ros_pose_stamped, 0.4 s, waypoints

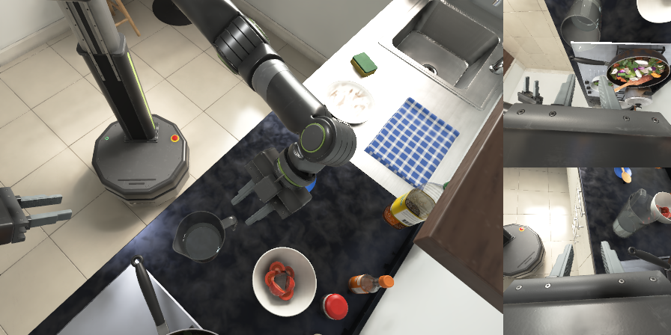R 594 89 1135, -34 68 -65, 74 62 27, 43. L 640 474 1239, 24 -53 -82, 83 55 -12, 36. Camera 796 419 1779, -41 12 -91, 6 99 10
right_pose: {position: {x: 0.5936, y: 0.0892, z: 1.1347}, orientation: {x: -0.333, y: -0.847, z: -0.279, w: 0.308}}
right_gripper: {position: 0.0428}
left_pose: {position: {x: 0.6395, y: 0.4741, z: 1.2392}, orientation: {x: 0.434, y: 0.848, z: -0.190, w: 0.236}}
left_gripper: {position: 0.0358}

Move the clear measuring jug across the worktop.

right_pose: {position: {x: 0.5897, y: 0.1070, z: 1.1368}, orientation: {x: -0.409, y: -0.753, z: -0.345, w: 0.383}}
left_pose: {position: {x: 0.6587, y: 0.4736, z: 1.2475}, orientation: {x: 0.468, y: 0.821, z: -0.195, w: 0.262}}
